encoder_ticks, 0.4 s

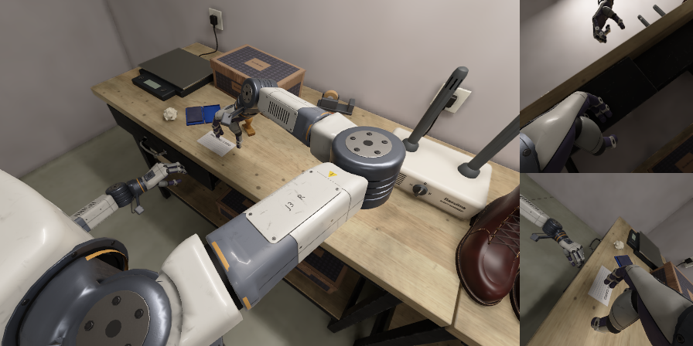R joints 95 34 -103 89 111 -46 -28, 571 -45 994, 0 0 -100, 25 97 0, 67, tips 15 6 125, 21 88 126, 4 88 125, -9 33 67, -20 35 61. L joints -8 10 -1 83 123 -33 -117, 527 164 751, 68 -40 -61, -53 31 -79, 32, tips 15 -22 124, 24 -71 125, 6 -69 125, -10 -40 67, -21 -39 60. Torso joints 723. Base. Camera 82 -338 1510, 60 22 -77, 38 -92 3
3126,2431,878,3066,3309,1526,1726,67,15,6,125,21,88,126,4,88,125,-9,33,67,-20,35,61,1957,2158,2037,2993,3442,1667,718,32,15,-22,124,24,-71,125,6,-69,125,-10,-40,67,-21,-39,60,723,0,0,2048

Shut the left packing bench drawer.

3123,2430,880,3060,3313,1525,1720,67,15,5,124,21,88,126,4,88,125,-10,34,67,-19,35,60,2048,2149,2011,2910,3429,1687,728,41,15,-23,124,24,-71,125,5,-85,128,-10,-40,67,-21,-39,60,723,0,0,2048
